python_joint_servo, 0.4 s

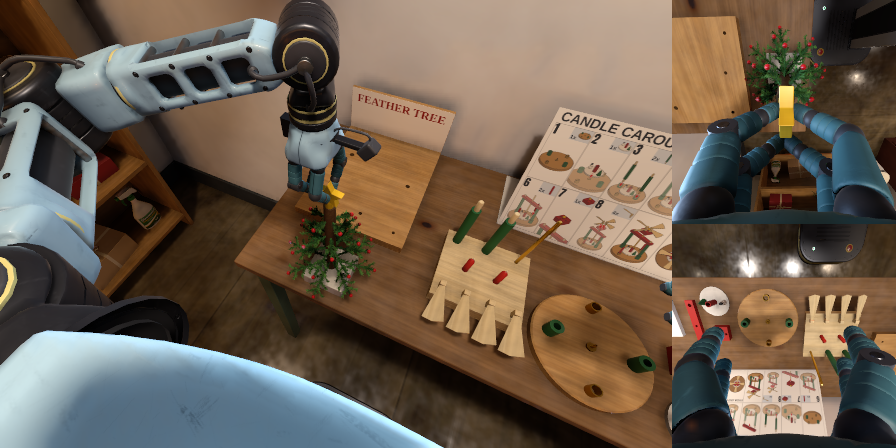R joints 143 79 -127 122 106 -99 -50, 376 -328 356, 0 0 -100, 0 100 0, 112, tips 19 -66 131, 19 66 131, -19 66 131, -19 -66 131. L joints 83 57 -73 122 -87 101 -117, 397 191 301, 0 -1 -100, -100 4 0, 5, tips 18 13 130, 19 -9 130, -19 -4 130, -19 6 130. Torso joints 787. Base. Head 25 56. Camera 117 29 675, 50 24 -83, 42 -91 0
right.servo_j([2.501, 1.380, -2.218, 2.121, 1.847, -1.720, -0.864])
right.gripper.move(0.112)
right.move_thumb(0.019, -0.066, 0.131)
right.move_index(0.019, 0.066, 0.131)
right.move_middle(-0.019, 0.066, 0.131)
right.move_ring(-0.019, -0.066, 0.131)
left.servo_j([1.441, 0.992, -1.271, 2.131, -1.527, 1.762, -2.048])
left.gripper.move(0.005)
left.move_thumb(0.018, 0.013, 0.130)
left.move_index(0.019, -0.009, 0.130)
left.move_middle(-0.019, -0.004, 0.130)
left.move_ring(-0.019, 0.006, 0.130)
torso.move(0.787)
base.move(0.000, 0.000, 0.000)
head.move(0.437, 0.979)

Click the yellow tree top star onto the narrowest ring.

right.servo_j([2.501, 1.381, -2.220, 2.123, 1.845, -1.718, -0.864])
left.servo_j([1.228, 0.946, -1.037, 2.142, -1.602, 1.880, -2.042])
left.gripper.move(0.003)
left.move_thumb(0.018, 0.015, 0.130)
left.move_index(0.019, -0.011, 0.130)
left.move_middle(-0.019, -0.006, 0.130)
left.move_ring(-0.019, 0.007, 0.130)
torso.move(0.788)
